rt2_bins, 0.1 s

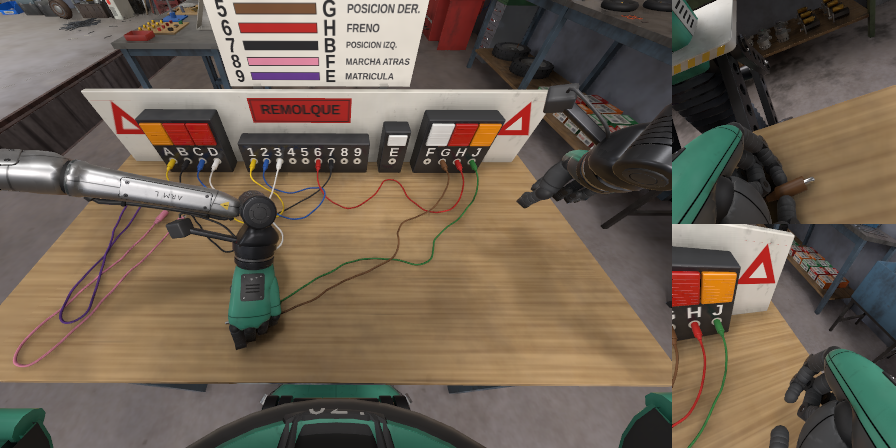R 436 -349 137, 20 16 -97, 64 -77 0, 13, tips 17 27 106, 17 67 108, 6 43 74, -10 40 66, -21 39 60. L 252 166 -4, -5 26 -96, 98 18 0, 3, tips 18 -33 106, 18 -58 109, 6 -44 74, -10 -40 66, -21 -39 60. Base. Head 0 46. Camera 128 0 451, 61 0 -79, 0 -100 0

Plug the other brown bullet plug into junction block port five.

0 128 128 128 128 128 128 221 128 128 128 128 128 128 128 128 128 128 128 128 128 128 128 128 127 132 128 128 128 255 129 121 124 129 134 124 128 128 126 128 127 126 128 128 126 128 128 128 128 128
